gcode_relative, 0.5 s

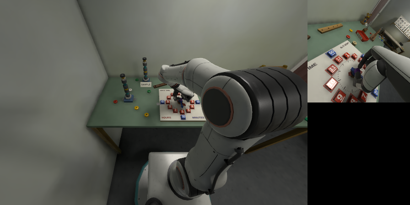R 525 -50 836, 0 -3 -100, 18 -98 3, 6, tips 24 46 155, 25 84 157, 9 64 89, -14 61 79, -32 60 72. Base. Head 0 50. Camera 17 156 1410, 64 0 -77, 0 -100 0

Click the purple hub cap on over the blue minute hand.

G91 G1 X-1.1 Y-0.6 Z-13.8 A0.0 B0.0 C0.0 S0.0
